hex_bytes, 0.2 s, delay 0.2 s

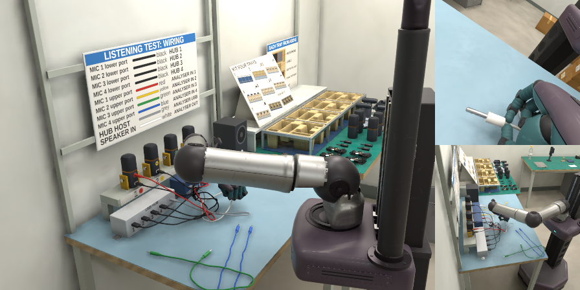R 29 701 1326, 8 98 15, 88 0 -47, 0, tips 17 37 106, 20 52 108, 7 43 66, -10 40 58, -21 40 53. Base. Camera 729, -2 35 94, 100 4 0

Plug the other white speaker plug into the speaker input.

800800800800800800FFF80080080080080080080180D7EC7F58147EF800800800800800800
